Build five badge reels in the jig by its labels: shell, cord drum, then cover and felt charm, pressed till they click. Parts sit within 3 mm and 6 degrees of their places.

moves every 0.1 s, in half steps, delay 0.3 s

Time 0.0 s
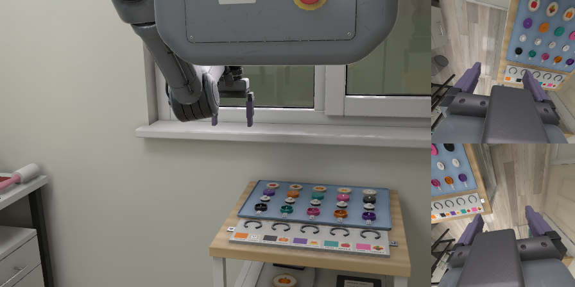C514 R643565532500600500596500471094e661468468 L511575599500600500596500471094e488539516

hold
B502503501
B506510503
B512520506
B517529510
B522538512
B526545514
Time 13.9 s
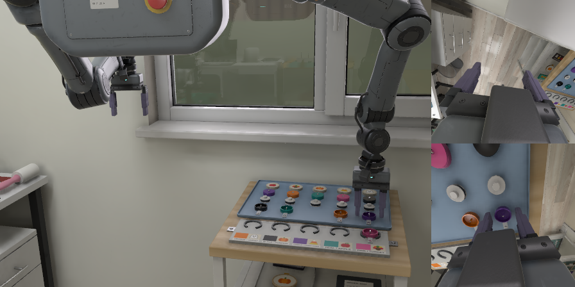C514 R603635566500600500595500470052e602504524 L430575649500600500599500486094e420539563

hold
R500500500500500500493
R500500500500500500504
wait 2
R500486500
R495470497
R469472486
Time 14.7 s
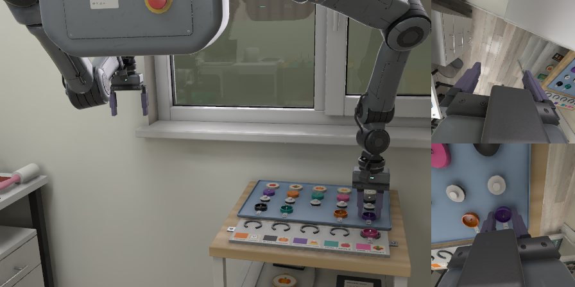C514 R603635566500600500595500470037e602504524 L430575649500600500599500486094e420539563

R436482474
R410490465500498500500e508490488
R403494462e503498495
R403498462e499506496
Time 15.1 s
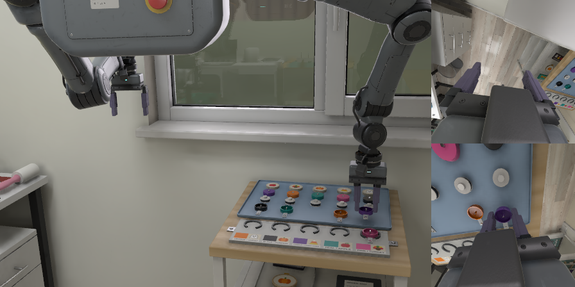C514 R598630564500600500595500470037e604501521 L430575649500600500599500486094e420539563

R402500458500498500500e496512501
R403498462
R412500464
R434508474
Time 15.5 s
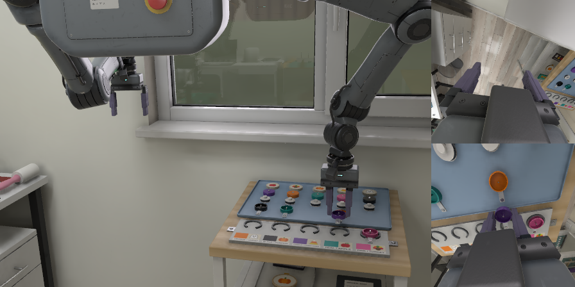C514 R576629556500600500596500471037e605500519 L430575649500600500599500486094e420539563

R458514484
R480512494
R496506499
hold
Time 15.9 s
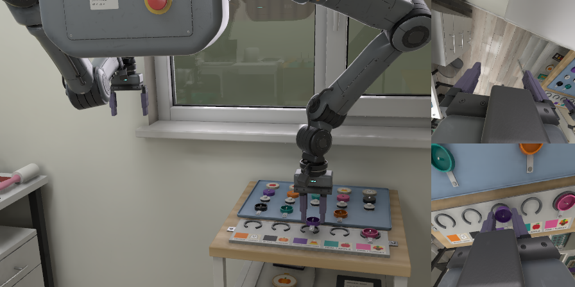C514 R559630549500600500596500472037e603504520 L430575649500600500599500486094e420539563

hold
hold
R502506502
R502512502
R500512502
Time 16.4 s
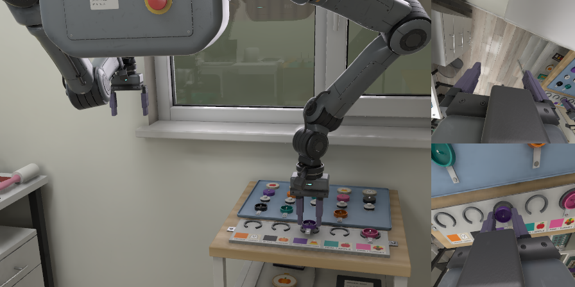C514 R558631548500600500596500472037e602506521 L430575649500600500599500486094e420539563

R500510500500498500515
R502508500
hold
hold
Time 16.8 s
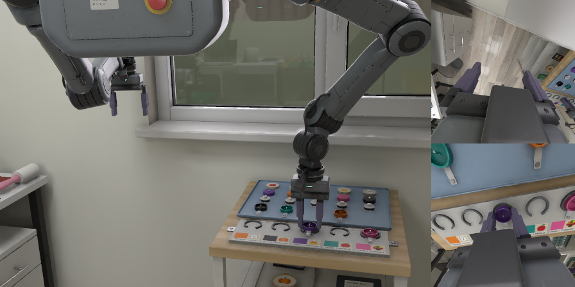C514 R558633549500600500596500472037e601507521 L430575649500600500599500486094e420539563

hold
hold
hold
hold
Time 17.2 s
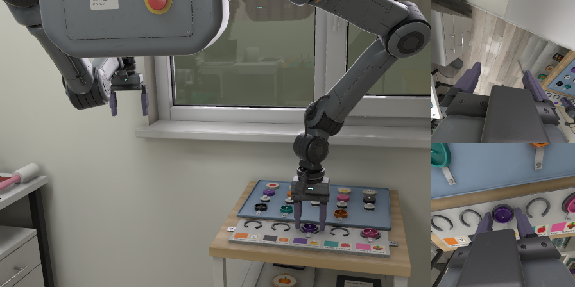C514 R558634549500600500596500472052e601508522 L430575649500600500599500486094e420539563

R500486500
R503472506
R527474525500502500500e511474502
R552484545
R571492562500502500500
R576498567
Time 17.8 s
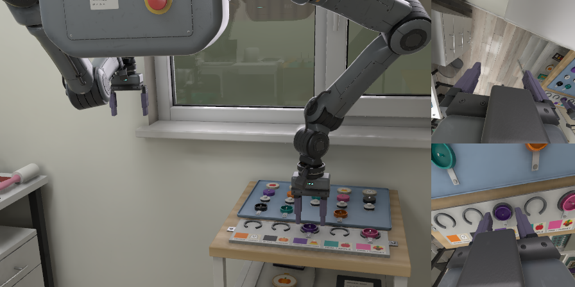C514 R559630550500600500596500472052e602506521 L430575649500600500599500486094e420539563

R574502565500502500500
R567504562500502500500
R550512545
R530516529
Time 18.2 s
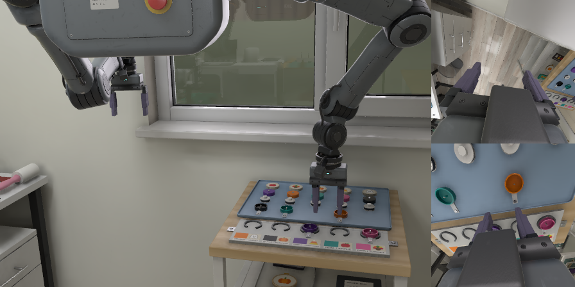C514 R575629563500600500596500471052e603502523 L430575649500600500599500486094e420539563

R514512511
R505506503
hold
hold
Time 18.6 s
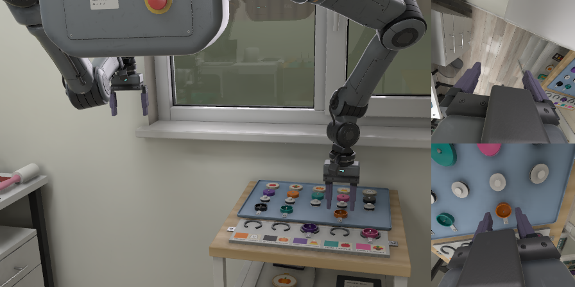C514 R584632572500600500595500470052e600504527 L430575649500600500599500486094e420539563

hold
R500508498
R500518498500502500480
R500516500
R498510502
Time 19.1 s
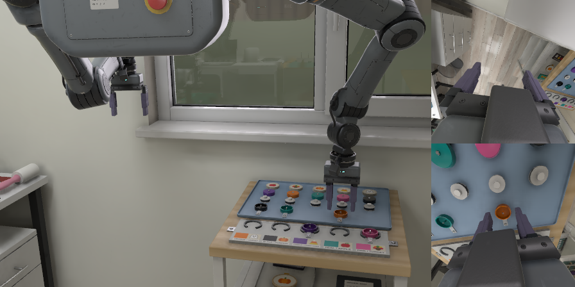C514 R585632572500600500595500470052e600504527 L430575649500600500599500486094e420539563

hold
R500502498
hold
hold
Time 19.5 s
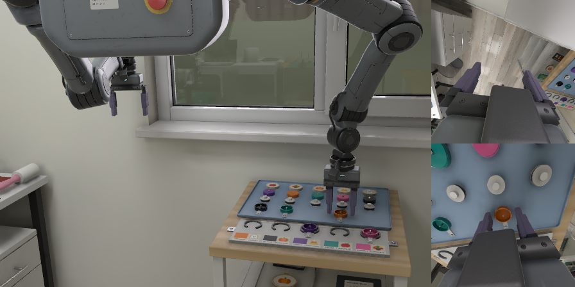C514 R585635572500600500595500469052e599507528 L430575649500600500599500486094e420539563

hold
R500500500500500500493
R500500500500500500504
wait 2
R500484500e507486503
R496470499
R471472496
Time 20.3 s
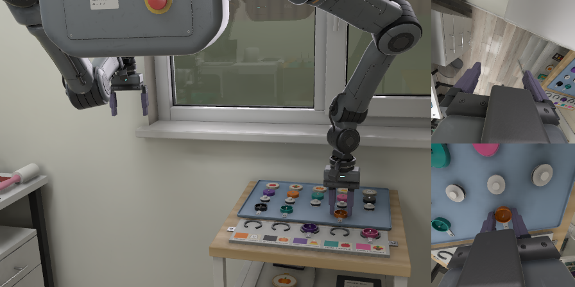C514 R585635572500600500595500469037e599507528 L430575649500600500599500486094e420539563

R438482488
R415492484500498500500
R407496484
R405498482e482514522
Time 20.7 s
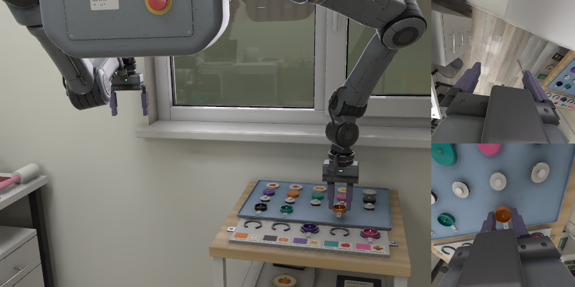C514 R582631571500600500595500469037e601503527 L430575649500600500599500486094e420539563

R404498480
R405498482
R404498480498498500500
R403498482
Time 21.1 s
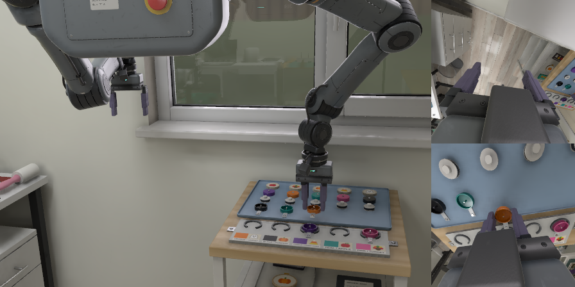C514 R562629567500600500595500470037e598506530 L430575649500600500599500486094e420539563

R405498484e462526534
R411500483e459526532
R420502485e461528528
R440510487e467524519
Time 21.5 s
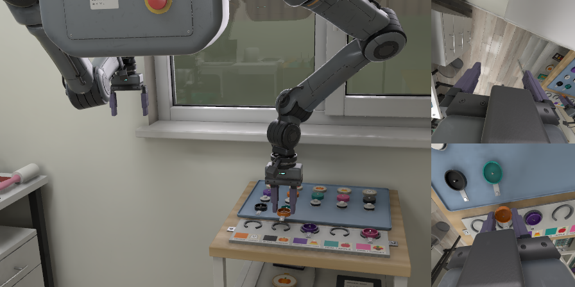C514 R541629563500600500596500471037e592512535 L430575649500600500599500486094e420539563

R466514490
R485510497
R496506501
hold
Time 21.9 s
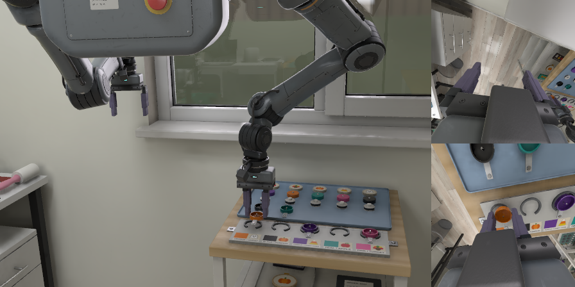C514 R524630560500600500596500471037e583518541 L430575649500600500599500486094e420539563

hold
hold
R502506500
R502510500
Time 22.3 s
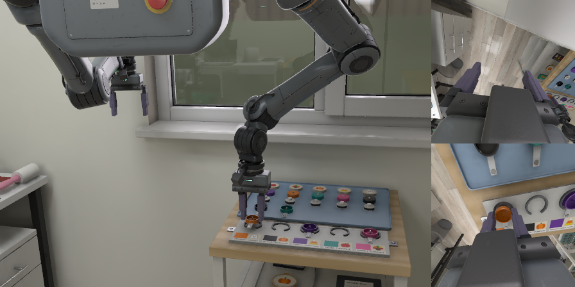C514 R522631560500600500596500471037e581519542 L430575649500600500599500486094e420539563

R500512500
R498512500500500502515
R500508500
R502504500
hold
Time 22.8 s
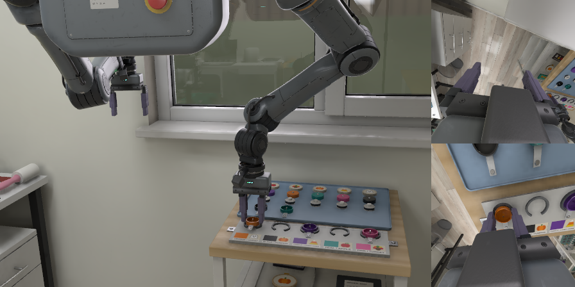C514 R522633560500600500596500471037e581520542 L430575649500600500599500486094e420539563

hold
hold
hold
hold
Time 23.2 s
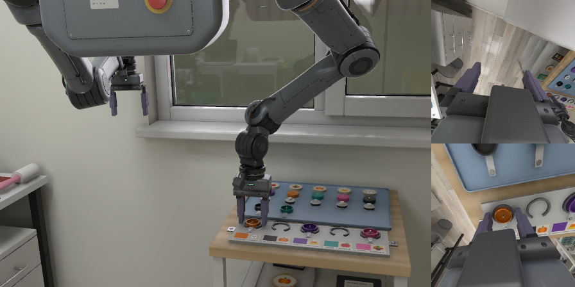C514 R522634560500600500596500471052e581520541 L430575649500600500599500486094e420539563

R500484500
R501470506
R510474531
R517484558500502500500e496484521
R522492581e487484529
R525498589e481488530
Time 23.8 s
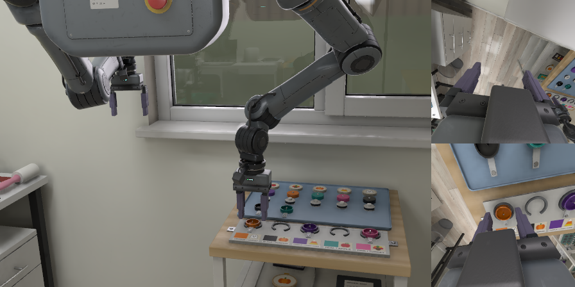C514 R522630561499600500596501471052e582519541 L430575649500600500599500486094e420539563

R525504585e477492529
R523506575e475496527
R515510554500502500500
R508514533
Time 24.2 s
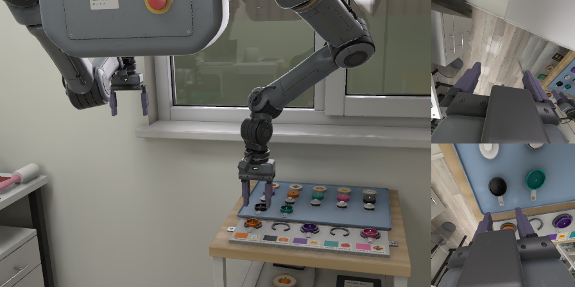C514 R527629579499600500595501470052e580516547 L430575649500600500599500486094e420539563

R505512513
R501506504
hold
hold
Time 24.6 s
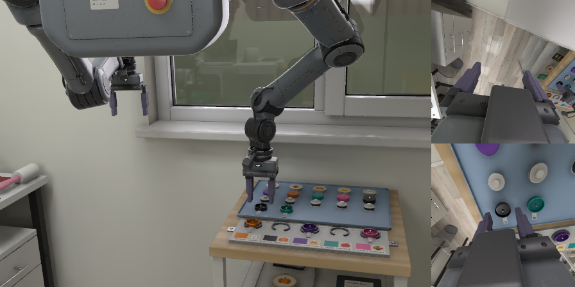C514 R530632589499600500595500469052e575516551 L430575649500600500599500486094e420539563

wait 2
R500508500
R500516500502498498480
R500516500
R500512500500500500500
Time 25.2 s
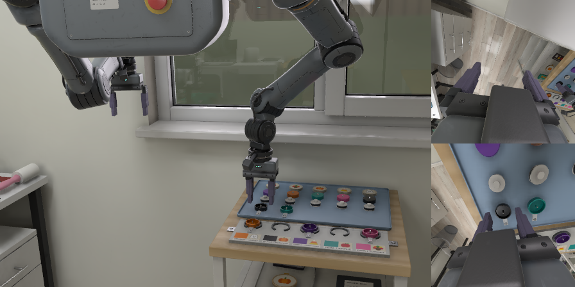C514 R530632589499600500595500469052e575516551 L430575649500600500599500486094e420539563

hold
hold
hold
hold
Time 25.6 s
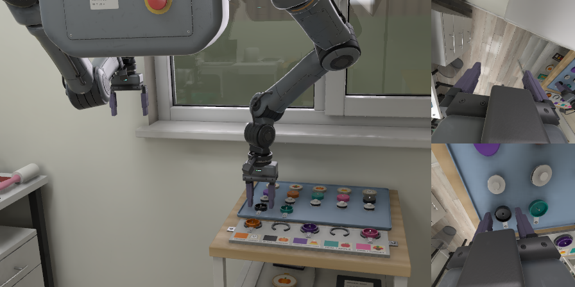C514 R530635589500600500595500470045e573518551 L430575649500600500599500486094e420539563

R500500500500500500493
R500500500500500500504
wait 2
R500484500
R501470494
R512472465
R521482431e550484466
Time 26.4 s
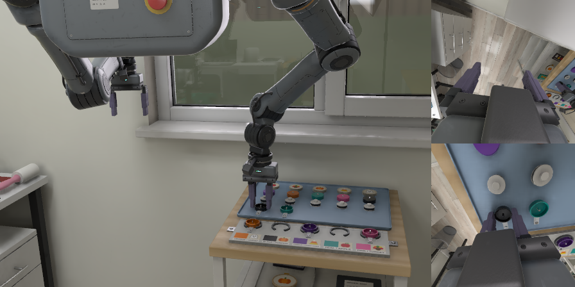C514 R530635589500600500595500470037e573518551 L430575649500600500599500486094e420539563

R527490407500498500500e556484454
R527494399e557488446
R527498399e552490443
R525502408e543492447
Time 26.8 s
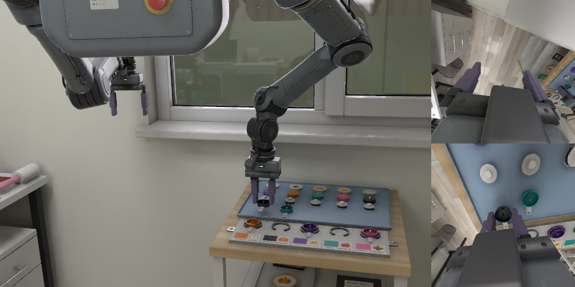C514 R533630581500600500595500470037e581515547 L430575649500600500599500486094e420539563

R519508431
R512514457
R504512481
hold
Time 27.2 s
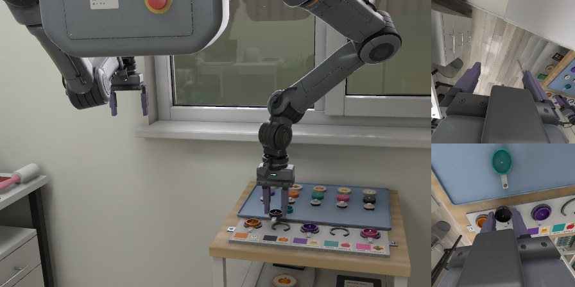C514 R539629560500600501596500471037e592512535 L430575649500600500599500486094e420539563

hold
hold
hold
R500506500500498500500
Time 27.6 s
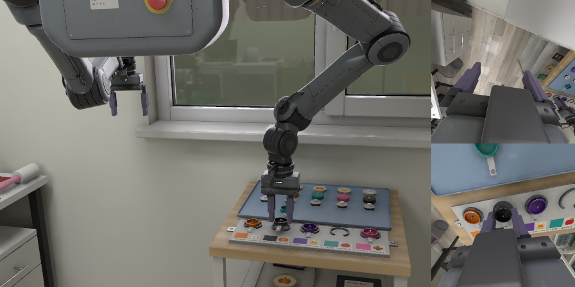C514 R540631554500600500596500471037e594513531 L430575649500600500599500486094e420539563

R502512500500496500500
R500512500
R500510500500500500515
R500508500
hold
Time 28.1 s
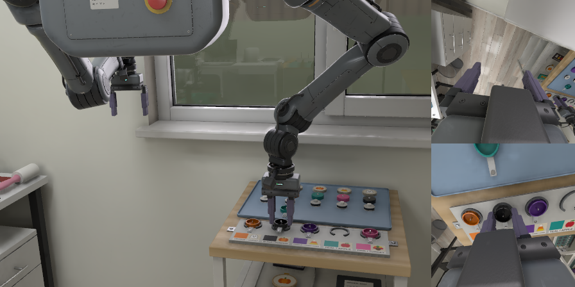C514 R540633554500600500596500472037e593513531 L430575649500600500599500486094e420539563

R500502500
hold
hold
hold
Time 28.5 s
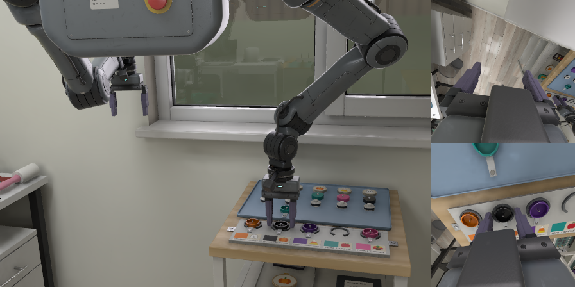C514 R540634554500600500596500472052e593514532 L430575649500600500599500486094e420539563

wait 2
R500484500
R501470506
R510474531
R517484558498502500500e494486524
R522494581e485490536
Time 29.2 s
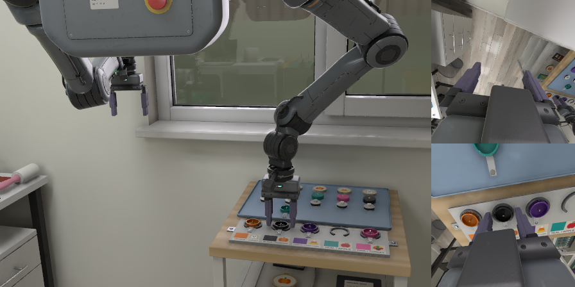C514 R540633554500600500596500472052e593514531 L430575649500600500599500486094e420539563

R524500589500502500500e481494536
R522502583500502500500
R521504575500502500500
R517512556
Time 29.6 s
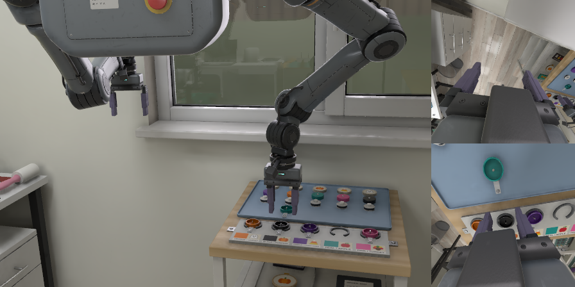C514 R544629566500600500596500471052e592511536 L430575649500600500599500486094e420539563

R511516535
R503512514
R501504504
R500502500
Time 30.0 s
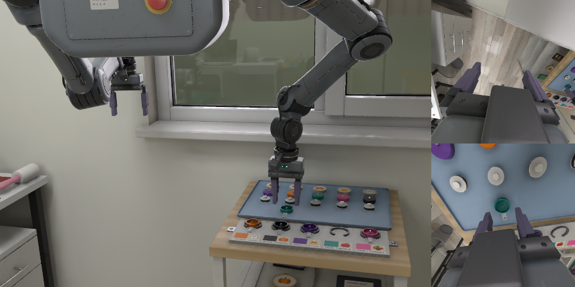C514 R548630582500600500595500470052e587511542 L430575649500600500599500486094e420539563

hold
hold
hold
R500508498
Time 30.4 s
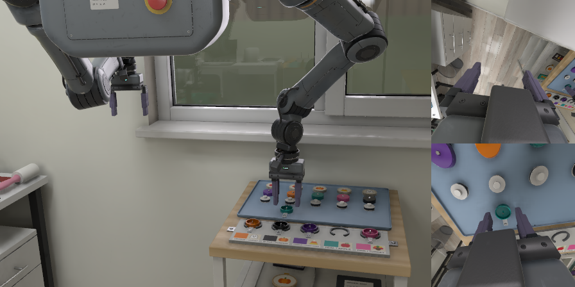C514 R549632584500600500595500470052e586512543 L430575649500600500599500486094e420539563

R500516498500502500480
R500516498
R500512500
hold
hold
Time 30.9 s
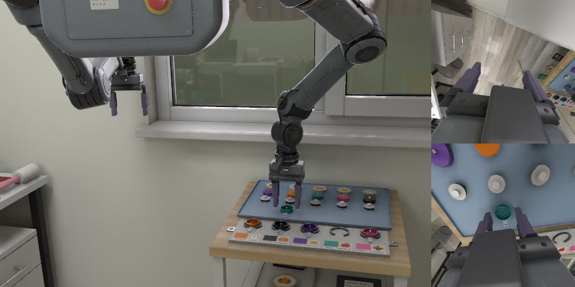C514 R548634583500600500595500470052e585513543 L430575649500600500599500486094e420539563

hold
hold
R500500500500500500493
R500500500500500500504
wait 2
R500486500
R504470497
R518472478e529474484
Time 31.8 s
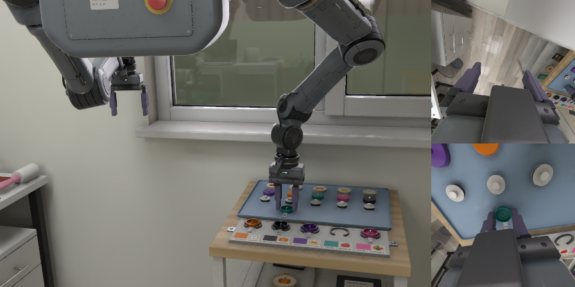C514 R548635583500600500595500469037e584514543 L430575649500600500599500486094e420539563

R534482453500498500500
R544490434
R549494427
R552496425
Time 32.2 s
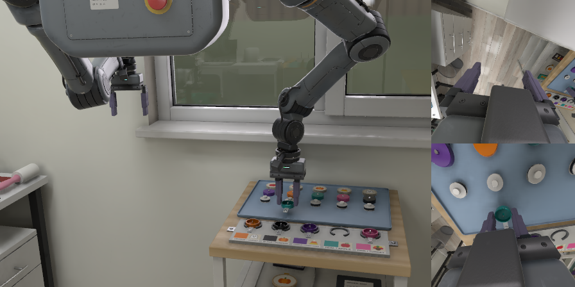C514 R550631582500600500595500469037e588511541 L430575649500600500599500486094e420539563

R552496423500498500500
R552496423
R551498427e532470445
R548500432
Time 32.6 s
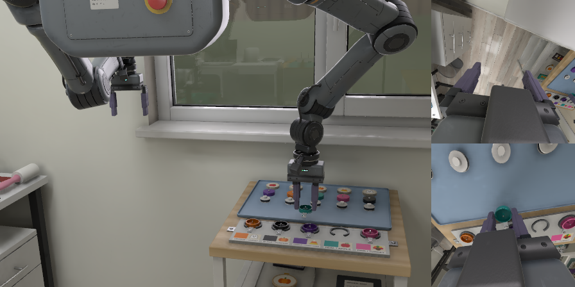C514 R561629566500600500595500470037e599506529 L430575649500600500599500486094e420539563

R543504441
R530512455
R517516474
R506512491
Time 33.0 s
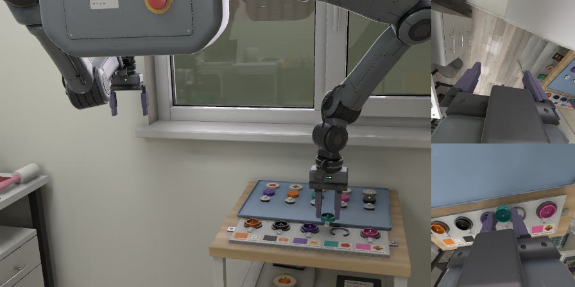C514 R572628550500600500596500471037e606500516 L430575649500600500599500486094e420539563

R502506498
hold
hold
hold
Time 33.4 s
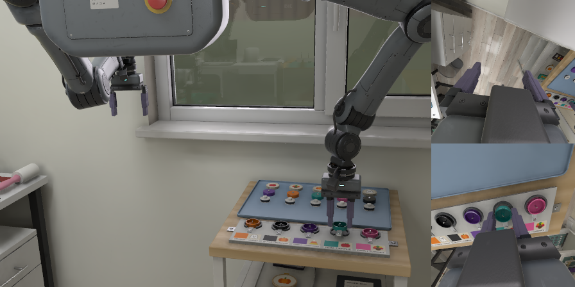C514 R576631543500600500596500471037e607499512 L430575649500600500599500486094e420539563

R500506500
R500512500500498500500
R500512500
R500510500500500500515
R500506500
